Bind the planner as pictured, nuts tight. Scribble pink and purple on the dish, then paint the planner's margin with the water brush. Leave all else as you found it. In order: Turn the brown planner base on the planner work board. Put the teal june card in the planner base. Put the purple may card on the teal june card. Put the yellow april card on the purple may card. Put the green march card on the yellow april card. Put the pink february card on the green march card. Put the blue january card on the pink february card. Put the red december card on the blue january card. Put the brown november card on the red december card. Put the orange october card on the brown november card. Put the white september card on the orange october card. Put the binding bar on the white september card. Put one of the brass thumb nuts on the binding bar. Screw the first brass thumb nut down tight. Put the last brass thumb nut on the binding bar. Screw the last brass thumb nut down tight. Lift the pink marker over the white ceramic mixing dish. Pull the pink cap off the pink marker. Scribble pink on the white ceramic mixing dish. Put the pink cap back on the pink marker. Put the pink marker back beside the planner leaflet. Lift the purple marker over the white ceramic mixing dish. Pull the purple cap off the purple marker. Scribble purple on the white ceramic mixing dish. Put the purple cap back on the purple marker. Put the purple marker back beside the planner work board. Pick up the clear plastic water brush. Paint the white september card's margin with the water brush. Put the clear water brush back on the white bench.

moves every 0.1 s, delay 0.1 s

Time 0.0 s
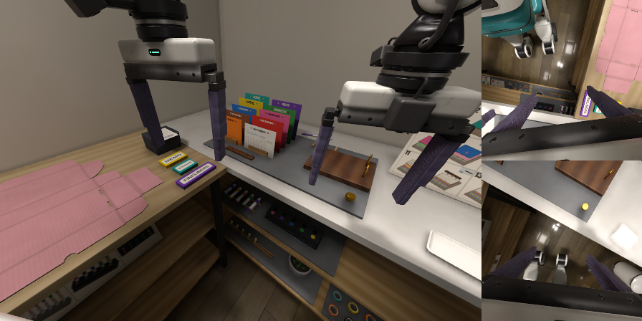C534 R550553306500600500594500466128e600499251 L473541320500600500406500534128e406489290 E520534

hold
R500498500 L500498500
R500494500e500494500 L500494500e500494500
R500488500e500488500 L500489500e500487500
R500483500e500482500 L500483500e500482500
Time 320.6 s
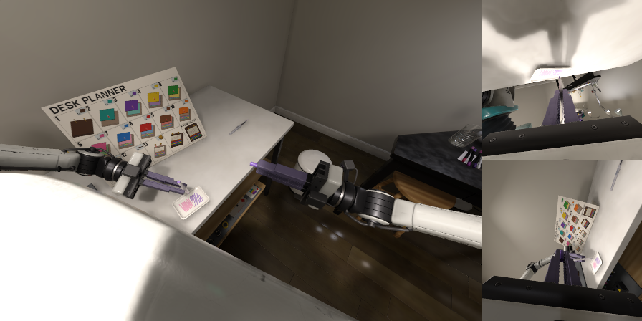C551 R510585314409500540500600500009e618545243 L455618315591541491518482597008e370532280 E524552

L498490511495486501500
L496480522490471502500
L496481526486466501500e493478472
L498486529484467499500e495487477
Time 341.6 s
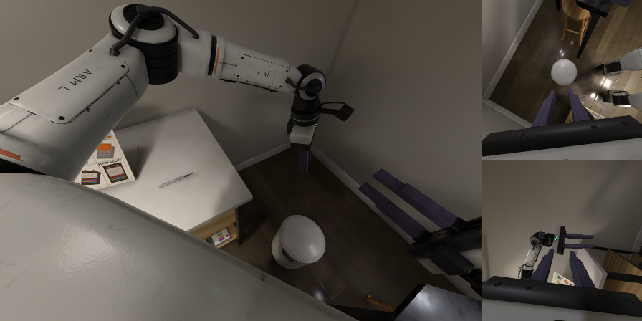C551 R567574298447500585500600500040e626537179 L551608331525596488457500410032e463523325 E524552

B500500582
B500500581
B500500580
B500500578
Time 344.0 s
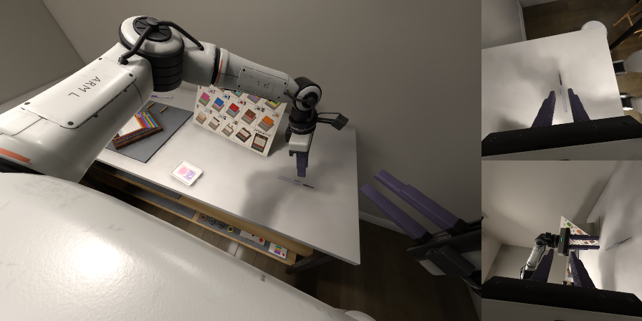C551 R567574297447500585500600500040e626537179 L551617331525596489460500408032e464527326 E524552

L500517501
L499505500500499500500
L500500501
hold
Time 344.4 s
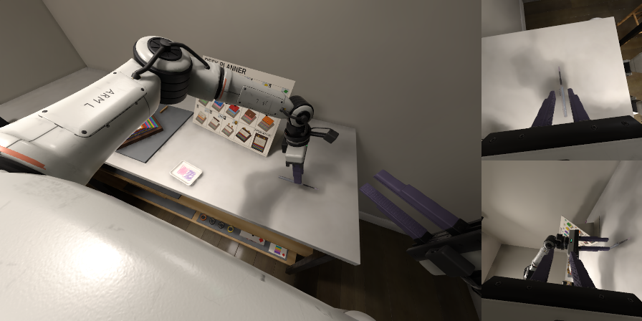C551 R567574297447500585500600500040e626537179 L551626331526596489463500407032e465532326 E524552

hold
hold
hold
L502510498500501500500
L503520498501502500500
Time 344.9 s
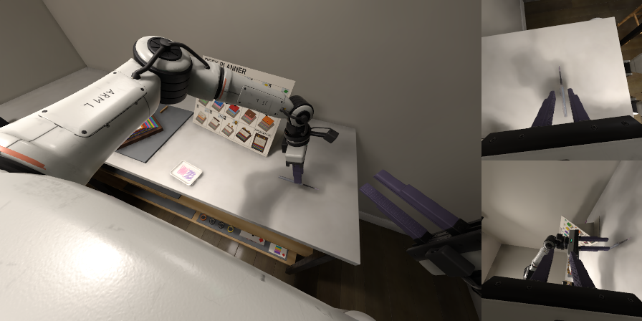C551 R567574297447500585500600500040e626537179 L551626332526596490463500407032e466532326 E524552

L502521499
L501515499500500500500
L500508500
L500503500500500500468
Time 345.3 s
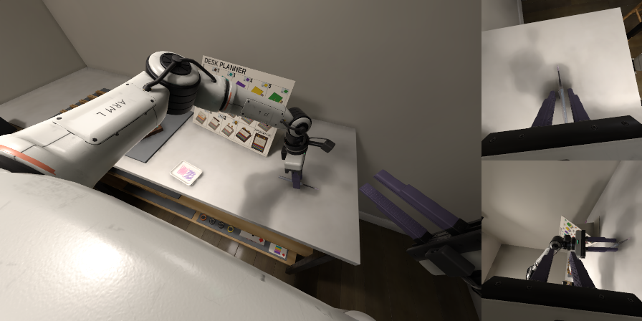C551 R567574297447500585500600500040e626537179 L552634331525596489462500407032e468537325 E524552

hold
hold
L500500500
hold
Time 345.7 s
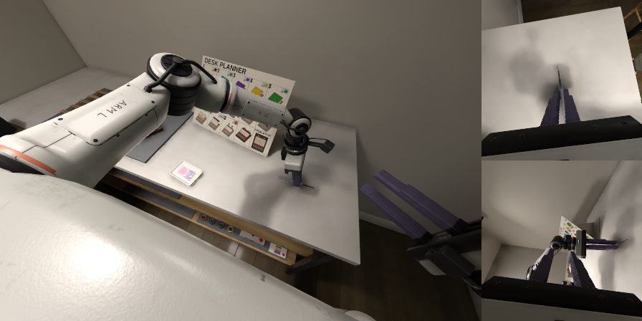C551 R567574297447500585500600500040e626537179 L552634331525596489462500408011e468538325 E524552

hold
L500498500
L500488500
L497477500500502499500
L479474499502512495500
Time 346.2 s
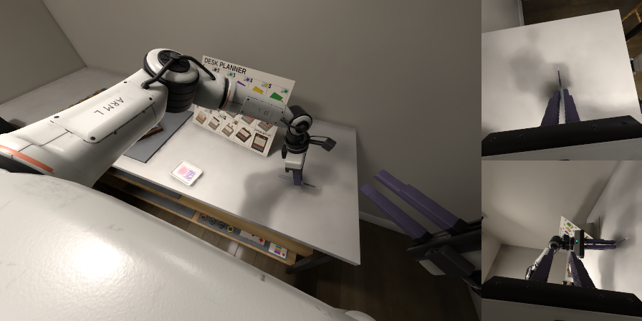C551 R567574297447500585500600500040e626537179 L552629331526596490461501408011e466534325 E524552

L460476498503522491500e443482512
Re500500501 L452480500506527488500e431489509
L452485501510528487500e429497503
L454489504515528486500e431498496
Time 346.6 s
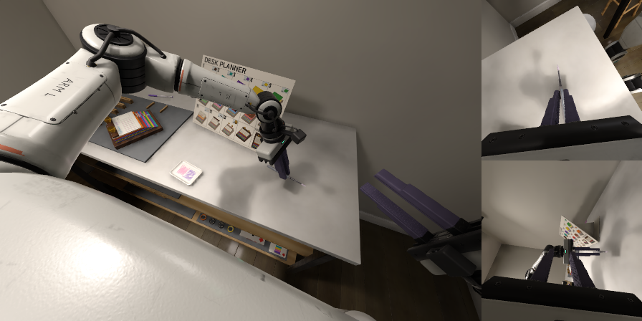C551 R567574297447500585500600500040e626537178 L533620331538592488432520430011e438529329 E524552

L455492507518526487500
L456491509521524488500
L456491509525523489500
L458491508527521491500
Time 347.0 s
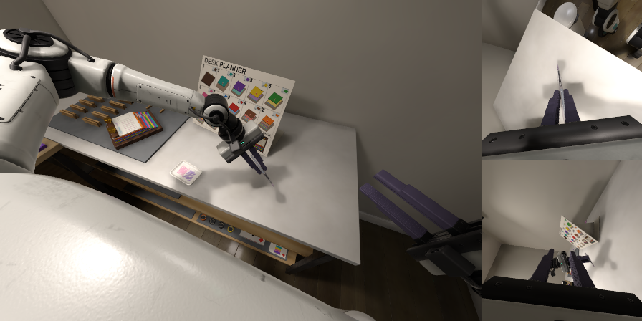C551 R567574297447500585500600500040e626537178 L515616334551586499419548465011e416529324 E524552

L460491507529519492500
L462490505530517493500
L463489502531516494500
L464489500532515496500
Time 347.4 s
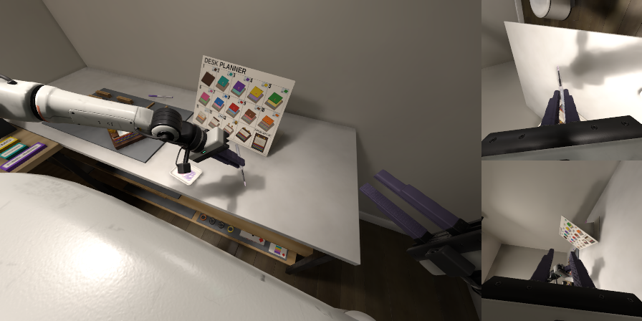C551 R567574297447500585500600500040e626537179 L497612337564574519423562515011e390532309 E524552

L464489498532514497500
L464489495532513499500
L464491493531513499500
L463493493530513499500
